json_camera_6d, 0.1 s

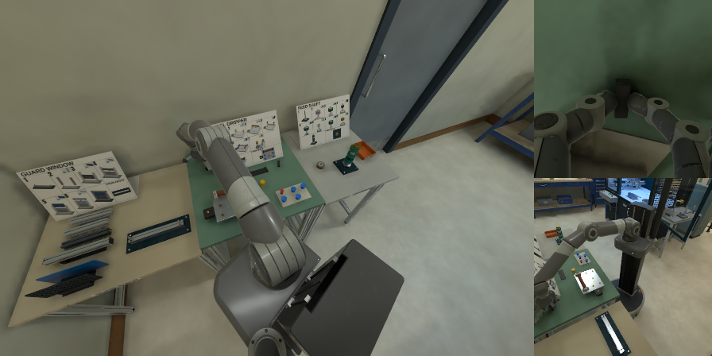R -373 -75 1126, 9 54 84, -62 -63 47, 10, tips 0 -19 175, 30 111 168, 0 14 178, -30 114 165. Base. Head -45 53. Camera 883, 0 -60 -80
{"arm": {"position": [-0.373, -0.075, 1.126], "rotation": [-0.778, 0.564, -0.276, -0.621, -0.625, 0.472], "gripper": 0.010, "thumb": [0.000, -0.019, 0.175], "index": [0.030, 0.111, 0.168], "middle": [0.000, 0.014, 0.178], "ring": [-0.030, 0.114, 0.165]}, "base": [0.000, 0.000, 0.000], "head": [-0.792, 0.925]}

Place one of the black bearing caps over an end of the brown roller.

{"arm": {"position": [-0.376, -0.081, 1.099], "rotation": [-0.834, 0.502, -0.230, -0.543, -0.670, 0.506], "gripper": 0.000, "thumb": [0.000, -0.004, 0.169], "index": [0.030, 0.107, 0.171], "middle": [0.000, -0.009, 0.166], "ring": [-0.030, 0.106, 0.170]}, "base": [0.000, 0.000, -0.001], "head": [-0.792, 0.925]}
